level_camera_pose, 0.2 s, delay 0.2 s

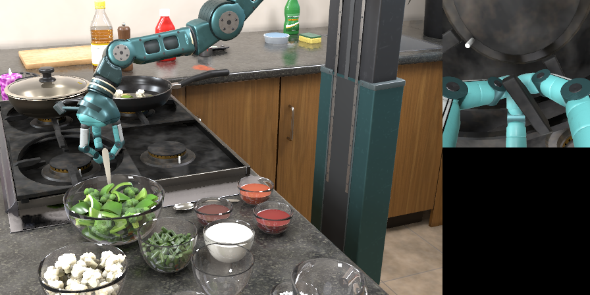R -273 548 1304, 1 100 0, 62 0 78, 0, tips 0 -6 146, 7 4 147, -5 3 145. Base. Camera 582, 0 37 93, 100 -1 0
R432637576501600500562500578000t500500500i500500500m500500500 B500500500

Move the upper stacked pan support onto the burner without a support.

R431636577500600500562500578023t500519488i472484475m525486479
